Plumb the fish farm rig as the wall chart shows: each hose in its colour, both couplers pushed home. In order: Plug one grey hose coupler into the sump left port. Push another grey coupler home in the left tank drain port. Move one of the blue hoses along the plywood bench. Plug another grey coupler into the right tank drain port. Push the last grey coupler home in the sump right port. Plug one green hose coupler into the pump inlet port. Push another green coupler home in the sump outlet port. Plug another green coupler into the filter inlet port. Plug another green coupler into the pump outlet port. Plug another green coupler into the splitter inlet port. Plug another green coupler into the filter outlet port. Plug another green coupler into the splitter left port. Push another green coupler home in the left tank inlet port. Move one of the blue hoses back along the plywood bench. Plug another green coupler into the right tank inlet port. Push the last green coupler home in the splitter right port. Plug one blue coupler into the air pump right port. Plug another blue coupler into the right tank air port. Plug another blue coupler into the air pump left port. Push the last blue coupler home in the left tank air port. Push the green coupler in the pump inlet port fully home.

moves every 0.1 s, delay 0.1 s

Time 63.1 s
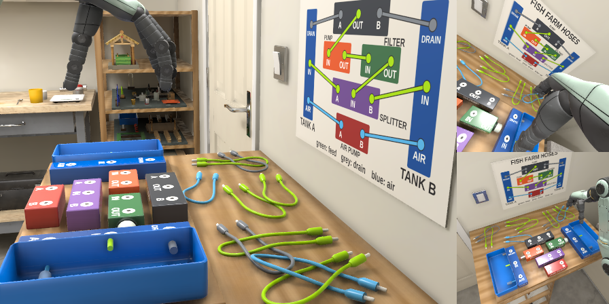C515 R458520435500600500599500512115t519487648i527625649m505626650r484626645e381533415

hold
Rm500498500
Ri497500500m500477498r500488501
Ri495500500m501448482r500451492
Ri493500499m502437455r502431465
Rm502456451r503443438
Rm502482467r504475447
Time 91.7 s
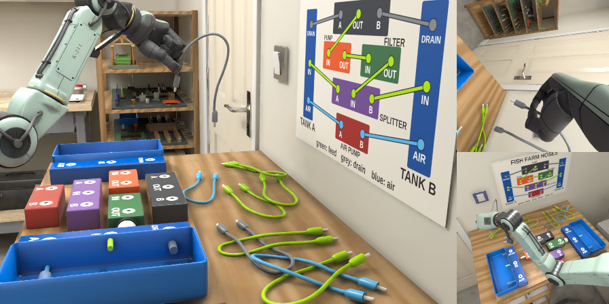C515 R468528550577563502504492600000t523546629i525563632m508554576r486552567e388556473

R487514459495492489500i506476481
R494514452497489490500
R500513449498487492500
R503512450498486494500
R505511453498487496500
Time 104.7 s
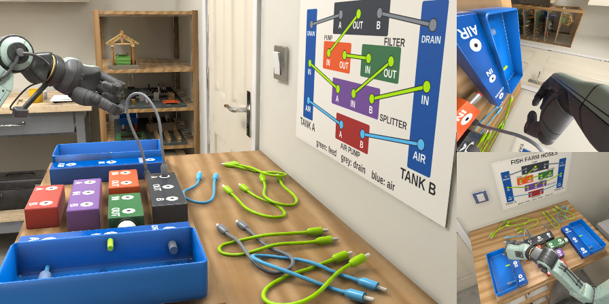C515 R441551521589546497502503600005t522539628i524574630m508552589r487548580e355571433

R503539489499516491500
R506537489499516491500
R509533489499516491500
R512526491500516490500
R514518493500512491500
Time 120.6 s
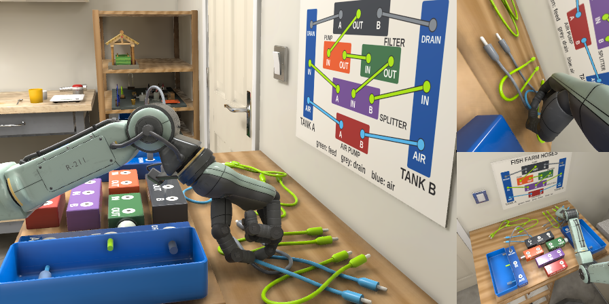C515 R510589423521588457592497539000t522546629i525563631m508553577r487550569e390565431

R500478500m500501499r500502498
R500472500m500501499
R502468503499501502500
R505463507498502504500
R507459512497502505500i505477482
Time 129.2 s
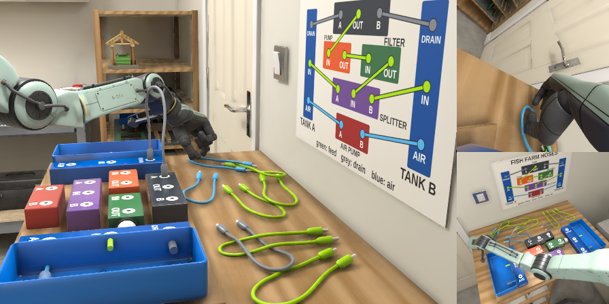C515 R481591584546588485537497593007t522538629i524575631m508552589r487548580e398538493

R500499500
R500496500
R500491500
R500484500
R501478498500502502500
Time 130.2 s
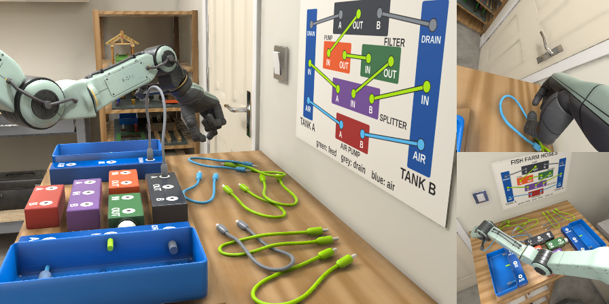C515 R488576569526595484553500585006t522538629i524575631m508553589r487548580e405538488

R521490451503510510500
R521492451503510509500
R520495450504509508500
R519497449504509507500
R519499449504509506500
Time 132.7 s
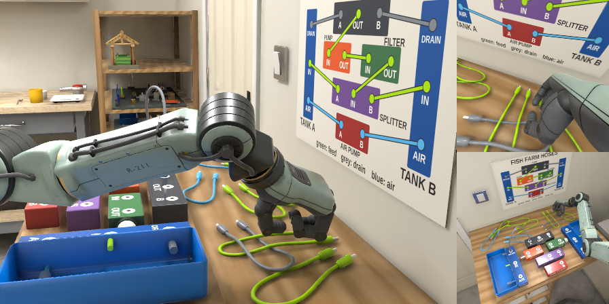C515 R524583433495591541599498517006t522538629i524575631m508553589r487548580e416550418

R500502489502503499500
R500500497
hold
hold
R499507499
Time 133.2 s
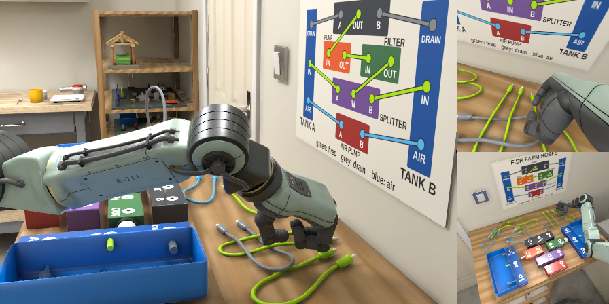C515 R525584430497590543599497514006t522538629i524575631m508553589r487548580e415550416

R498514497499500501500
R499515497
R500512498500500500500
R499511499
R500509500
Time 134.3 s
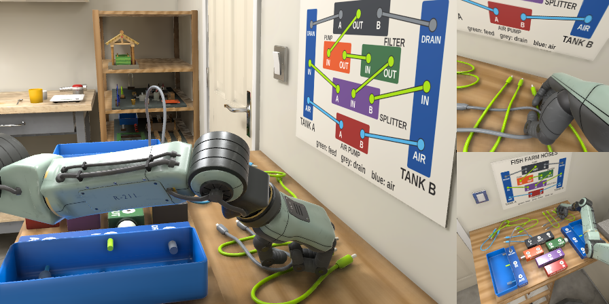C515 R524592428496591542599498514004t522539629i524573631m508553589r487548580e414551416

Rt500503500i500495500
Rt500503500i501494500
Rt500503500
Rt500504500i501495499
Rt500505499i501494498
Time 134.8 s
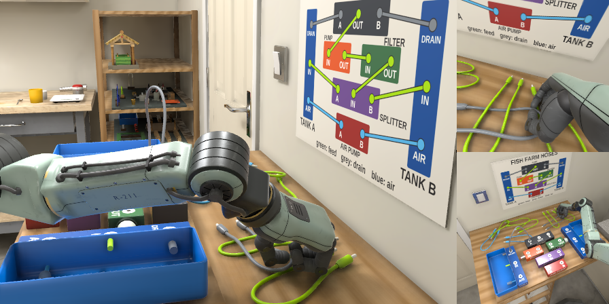C515 R524592428496591542599498514000t523543629i525566632m508553589r487548580e414551416

Rt500502499i500498499
Rt501510495i502490494m500500499r500500498
Rt502519489i503481488m500500496r500500496
Rt503525484i504476482
Rm500500496r500500496
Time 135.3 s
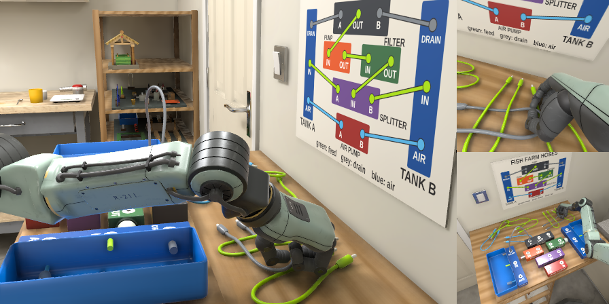C515 R524592428496591542599498514000t523545629i526563631m508553588r487548578e414551416

Rt503525484i504478483m500500496r500500497
Rr500500497
Rm500500496r500501497
Ri505478484m500500496r500501497
R500495500r500501497
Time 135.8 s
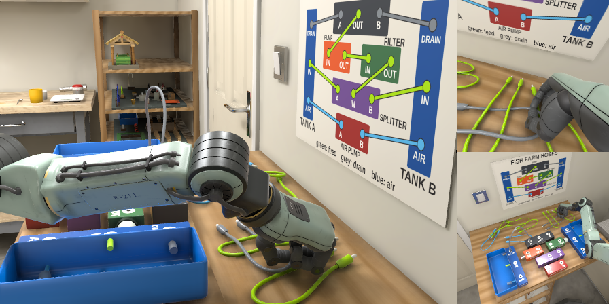C515 R524592428496591542599498514000t523547629i526562630m508553581r487549572e414551416

R500486500m500500497r500501497
R500478500m500501497
R500472501499499500500r500501498
R500466503497498501500r500502499
R501460505494497501500
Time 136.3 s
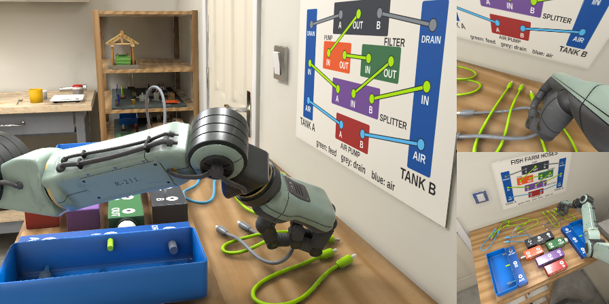C515 R524581429496591541599498515000t523547629i525562630m508554576r487551568e416549416

R501456507493497499500
R499453509492498497500
R496451511492499496500
R493450511493499494500
R492451511493500493500
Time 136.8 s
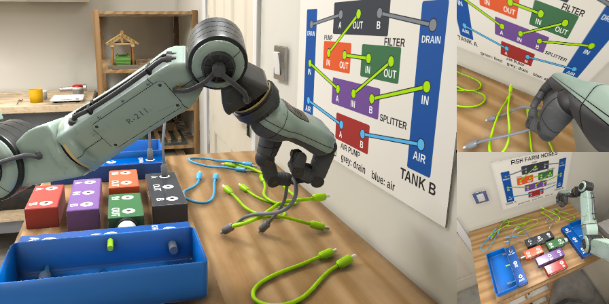C515 R523559432499596528598496518000t523547628i525562630m508554576r487552568e420546419

R491452511493500493500
R491452512493500494500
R491452512493500493500
R491452512493500493500
R491454512493500493500
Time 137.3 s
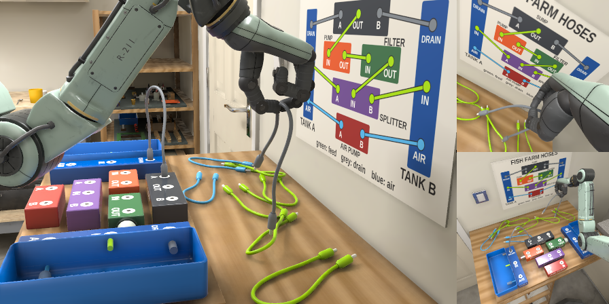C515 R519529438515598514597483519000t523547628i525562630m508554576r487552568e426542426

R491457511494500494500
R492463509495500495500
R494470507496500496500
R496478505497501497500
R498487504498500498500
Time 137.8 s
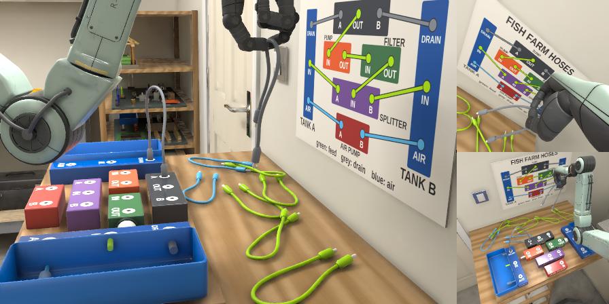C515 R515508443525597504594474521000t523547628i525562630m508554576r487552568e432535431

R499495502
hold
hold
hold
hold
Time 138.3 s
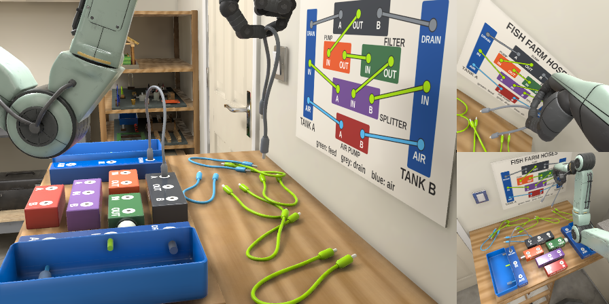C515 R515506443527596502594474521000t523547628i525562630m508554576r487552568e433535431

hold
hold
hold
hold
hold
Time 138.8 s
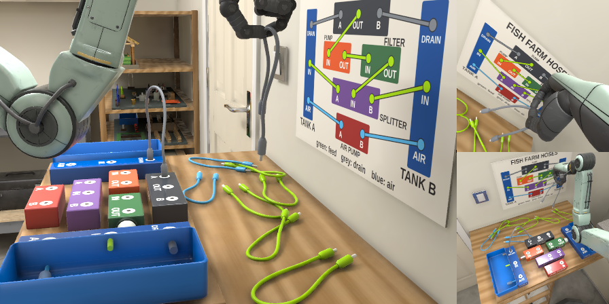C515 R515506444526596502594474521000t523547628i525562630m508554576r487552568e433535431

hold
hold
R496505505502499501500
R491512511504498503500
R487518518506496506500
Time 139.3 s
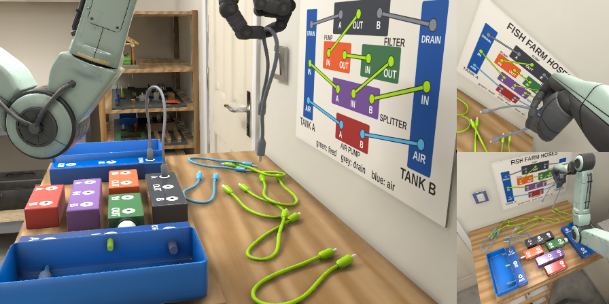C515 R513508445525597505594474521000t523547628i525562630m508554576r487552568e431537431

R484523523507495508500
R481528526508494509500
R478531529509493509500
R477531530510493510500
R477531530510494510500
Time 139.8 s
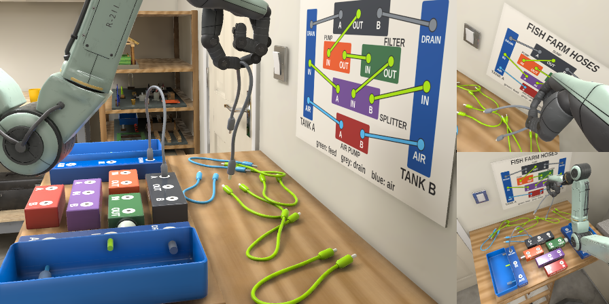C515 R502523460509597521595485529000t523547628i525562630m508554576r487552568e423545433

R477530530510494510500
R478528528511493511500
R483520520510494509500
R492513510507495507500
R506510497504497504500
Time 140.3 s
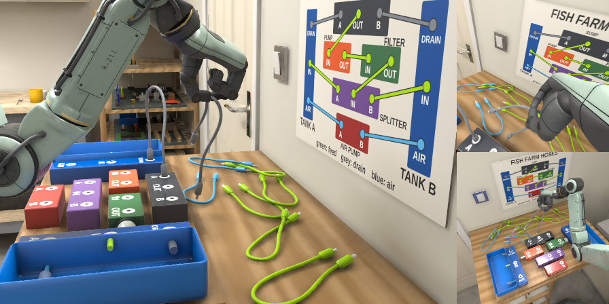C515 R490536475488592538592496538000t523547628i525562630m508554576r487552568e415552434

R519511486
R524512482
R524512481
R525513480
R527514479
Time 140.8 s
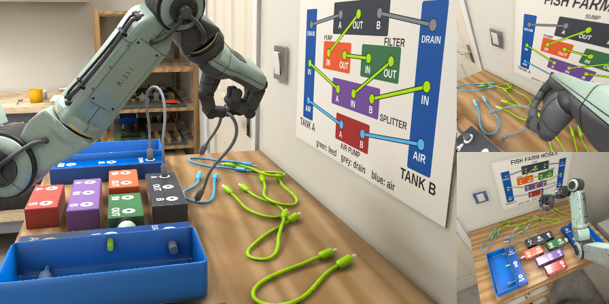C515 R501543467485590540592498540000t523547628i525562630m508554576r487552568e418549429

R530517477
R532521475
R532525475500501499500
R530528477
R527532479
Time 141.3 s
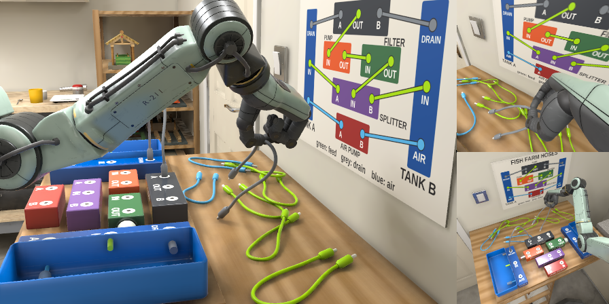C515 R518555454484590540592498540000t523547628i525562630m508554576r487552568e425543423

R524536482
R521540485
R517542487
R513541490
R509539493
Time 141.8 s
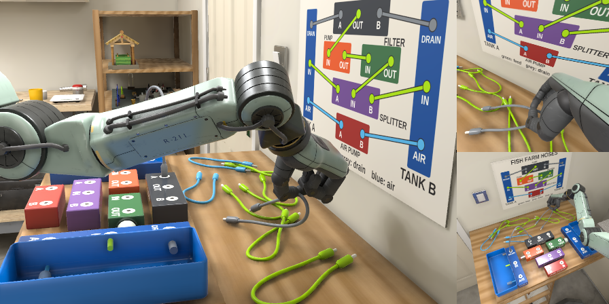C515 R529576445484590541592498540000t523547628i525562630m508554576r487552568e429538419

R506532495
R504525497
R502520499
R500516499
R499510500
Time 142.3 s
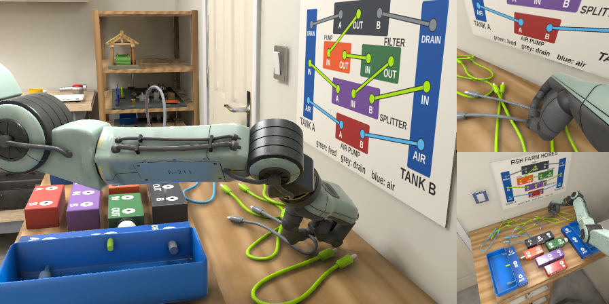C515 R532591443485590540592498540000t523547628i525562630m508554576r487552568e430537418

hold
hold
hold
hold
hold
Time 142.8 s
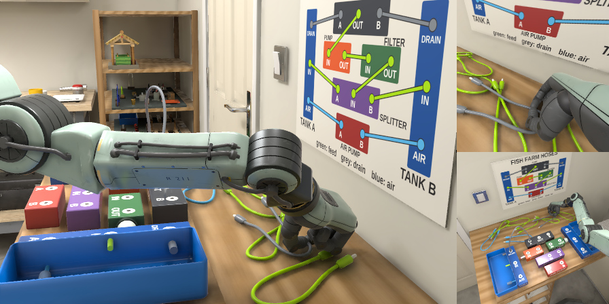C515 R532593443485590540592497539000t523547628i525562630m508554576r487552568e430537418

hold
R500500500
hold
Rt503523485
Rt502515490i503487490m500500502r500498503
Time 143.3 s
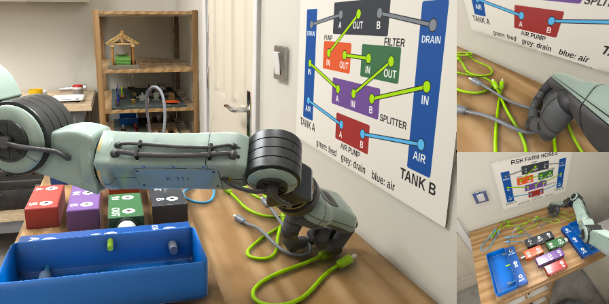C515 R532593443485590540592497539000t523547628i525562630m508554576r487552568e430537418

R500499500t500501497i500501497m500499509r500499506
Rt499492500i498511500m500500509r500497510
Rt499491501i498512501m500500505r500497508
Rt500491502i499510501m500500503r500499506
Rt500497501i500503501m500500503r500500502
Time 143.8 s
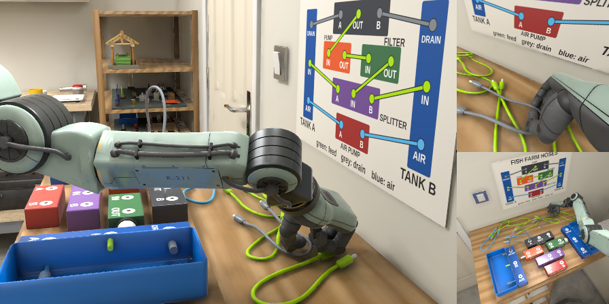C515 R532593443485591540592497539004t522540628i524574630m508553585r487548578e430537418

Ri500499500
Rt500501500m500500502
Rm500500502
R500499500
R500496500m500499501
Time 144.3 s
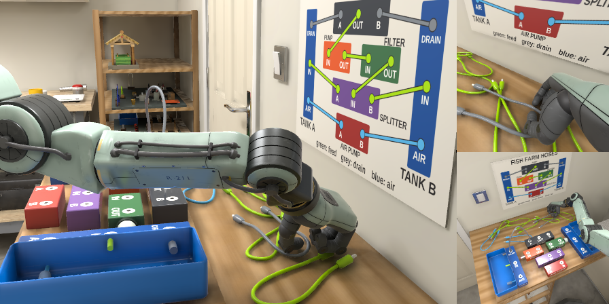C515 R532592443485591540592497539006t522538629i524574631m508553589r487548580e430537418

R500491500
R500484500
R498480505499499499500
R491486519496498498500
R485494534493497498500
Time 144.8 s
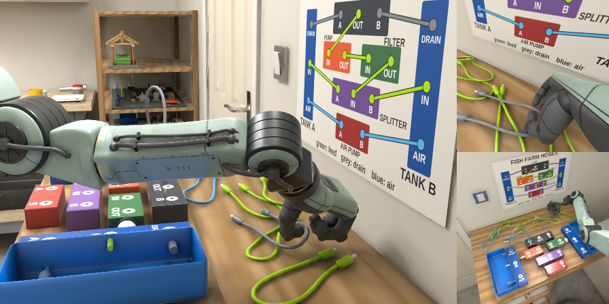C515 R532586444486591539592497540006t522538629i524574630m508552589r487548579e429538419

R481498542492496497500
R481499541494496497500
R485499531496497498500
R490499520497497499500
R496500510
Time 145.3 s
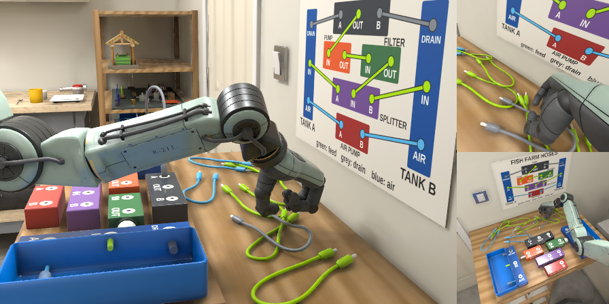C515 R522584464490596526589497546005t522538629i524574630m508552589r487548579e419548431

R499501503
R500500501500500500500
hold
B499500500
B490500500
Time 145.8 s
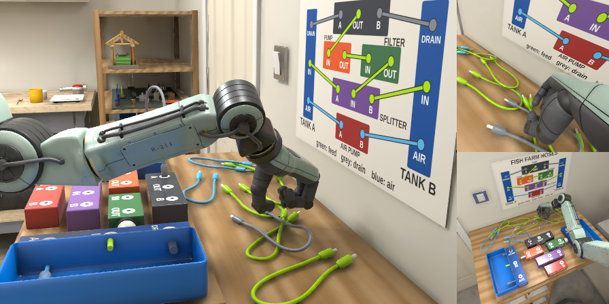C515 R522584465489596525588497547005t522538629i524574630m508552589r487548579e419548432

B477500500
R497497499 B469500500
B471500500
B481500500
hold
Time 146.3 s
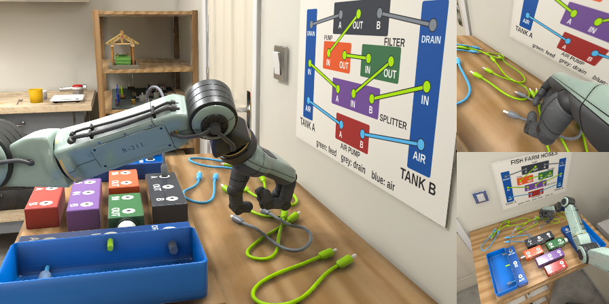C515 R508583462490596526588497547005t522538629i524574630m508552589r487548579e406548429

hold
hold
hold
hold
hold
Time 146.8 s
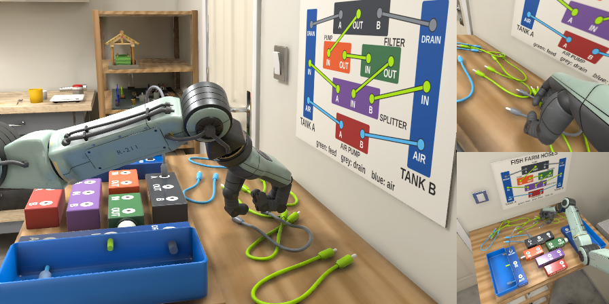C515 R509585462489596525588498547005t522538629i524574630m508552589r487548579e406548429

hold
hold
hold
hold
R497508501500498500500
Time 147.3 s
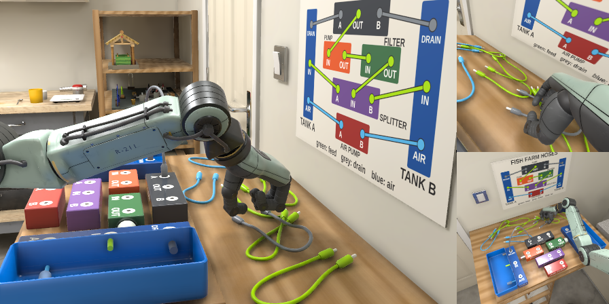C515 R509584462489596525588498547005t522538629i524574630m508552589r487548579e406548429

R497517502500496500500
R498517501500496500500
R499511500
R497508498
R495507497
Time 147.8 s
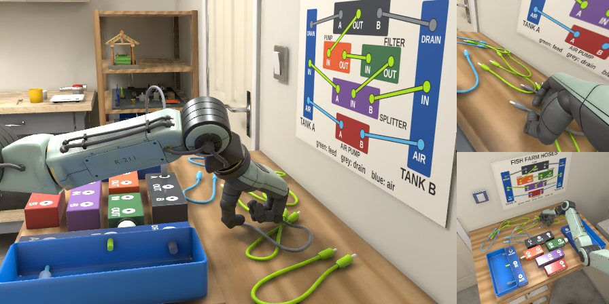C515 R508591463488596525586498551005t522538629i524574630m508552589r487548579e405549428

R494505497
R495504497
R497502498
R499500499
hold
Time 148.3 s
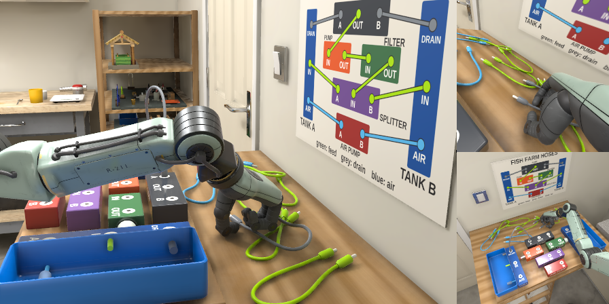C515 R505593461488596525586497551005t522538629i524574630m508552589r487548579e403551428

hold
hold
Rt500503500i500497500
Rt500504500i501495500
Rt500504500
Rt500503500i501495500
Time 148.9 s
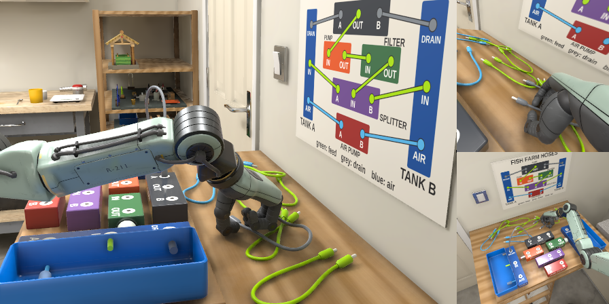C515 R505593461488596525586497551001t522541629i524571630m508552589r487548579e403551428

Rt500503500i500495501
Rt500503499i500495500
Rt500504500i501495500
Rt500504500i501495499
Rt500505500i501495499
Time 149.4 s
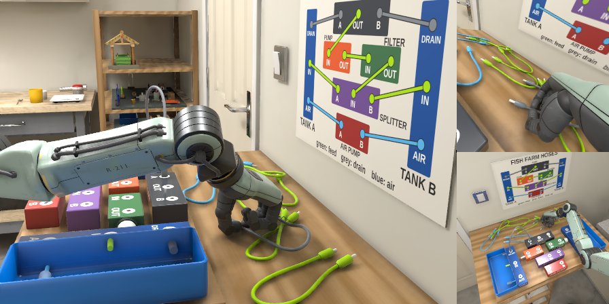C515 R505593461488596525586497551000t523545630i525565631m508552589r487548579e403551428

Rt500505497i500495497
Rt502515491i503486491m500500497r500500497
Rt504523485i505478484m500500496r500500496
Rt504526483i506476482m500500496
Rm500500496r500500497
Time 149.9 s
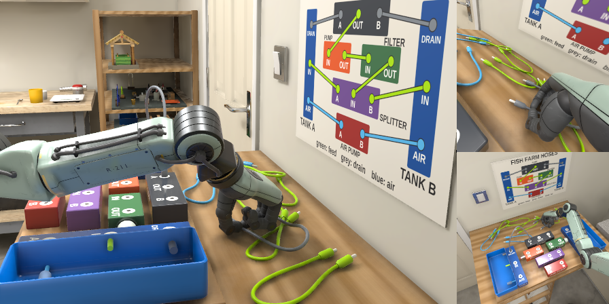C515 R505593461488596525586497551000t523546630i525563631m508552586r487548576e403551428

Rm500500496r500500497
Rm500500496r500500497
Rm500500496r500501497
Rm500500496r500501497
R499495500r500501497
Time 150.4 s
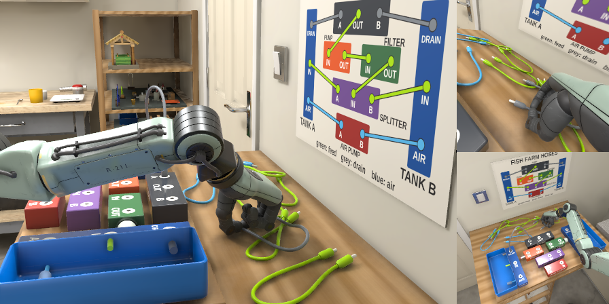C515 R505593461488596525586497551000t523546630i525563631m508552580r487549572e403551428

R499486500m500501498r500501497
R499478500m500501498
R499473500499499499500m500502498r500502498
R500473500497499496500m500501499
R500476500494499492500
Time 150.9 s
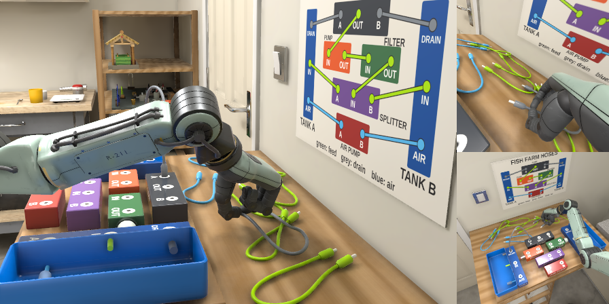C515 R505583461490597524586496551000t523546630i525563631m508554576r487551567e404550428

R500479500491498490500
R502478500490498489500
R503477499490498488500
R504478498490498488500
R504478498490498488500
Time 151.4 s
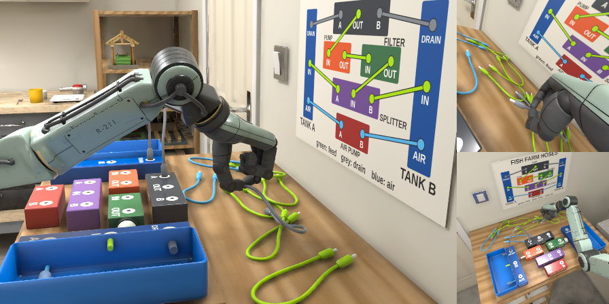C515 R507570460510599507582488555000t523546630i525563631m508554576r487552567e400553431

R504477497490499488500
R504477497490499488500
R504477498490499488500
R504478498490499488500
R503478498490498488500
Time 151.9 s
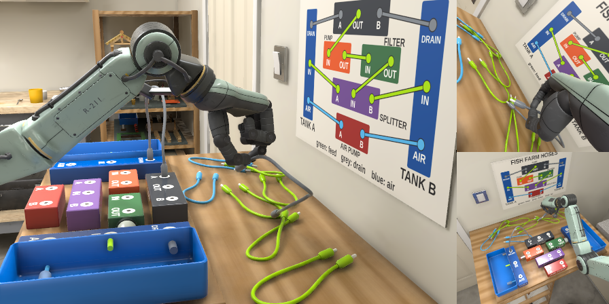C515 R510557458533594488577480560000t523546630i525563631m508554576r487552567e398554435

R503478497490498488500
R503478497490499488500
R503479497489500488500
R502479497489499488500
R500481496490499488500
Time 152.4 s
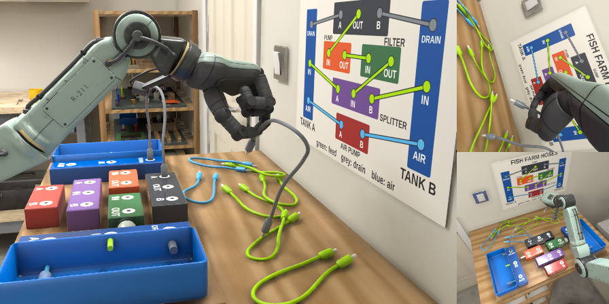C515 R513544455554579472570476567000t523546630i525563631m508554576r487552567e395556437

R498484495490499489500
R492487492488500490500
R482492486487502492500
R473498481486503495500
R465503478485503496500
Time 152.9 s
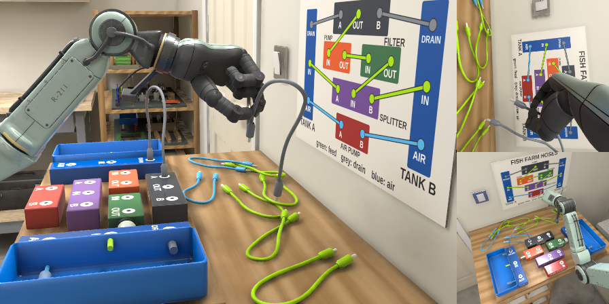C515 R508536449567560456566479572000t523546630i525563632m508554576r487552567e385561437

R461506476484503497500
R460507475484504497500
R460508476485504498500
R461509476485504498500
R468508480485504498500
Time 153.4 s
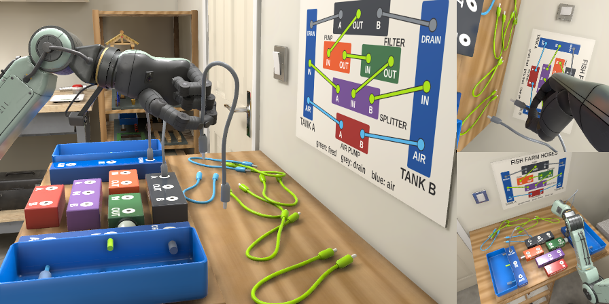C515 R486539435567540438569496572000t523546630i525563632m508554576r487552567e362569433

R477507486487503499500
R487509492491502499500
R495514497
R499513499
hold
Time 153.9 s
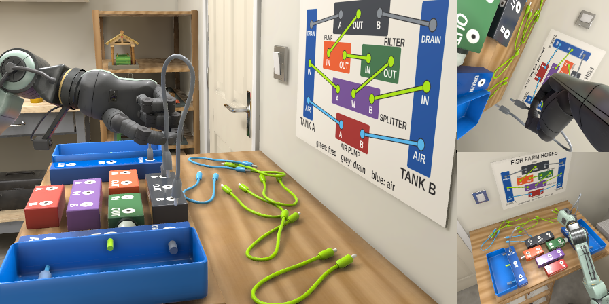C515 R477543429566527430572506569000t523546630i525563632m508554576r487552567e351571430

hold
R500500500
hold
hold
hold
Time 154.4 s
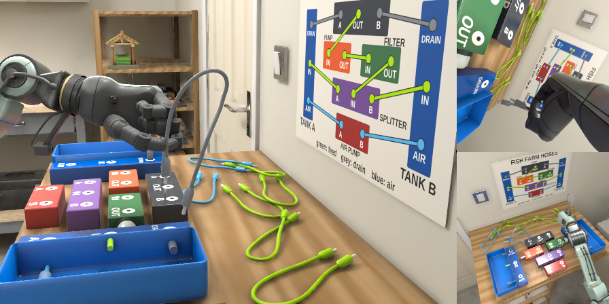C515 R477544429565528430572506569000t523546630i525563632m508554576r487552567e351571430

hold
hold
hold
hold
hold
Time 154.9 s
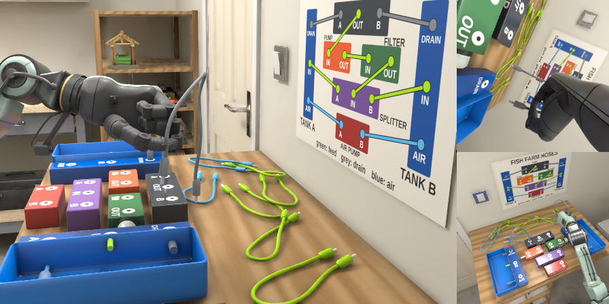C515 R477544429565528430572506569000t523546630i525563632m508554576r487552567e351571430

hold
hold
hold
hold
hold
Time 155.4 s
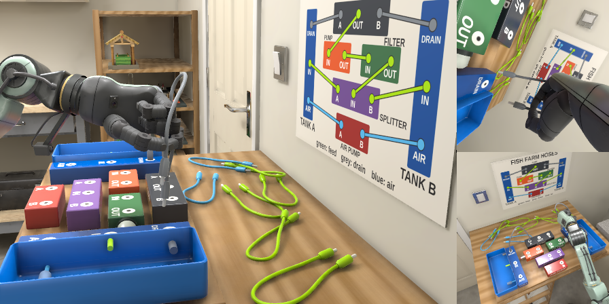C515 R477544429565528430572506569000t523546630i525563632m508554576r487552567e351571430

hold
hold
hold
hold
hold
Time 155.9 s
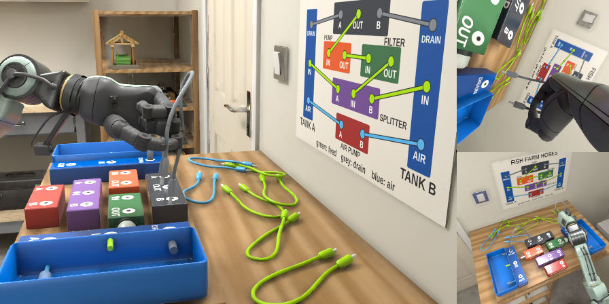C515 R477544429565528430572506569000t523546630i525563632m508554576r487552567e351571430

hold
hold
hold
hold
hold
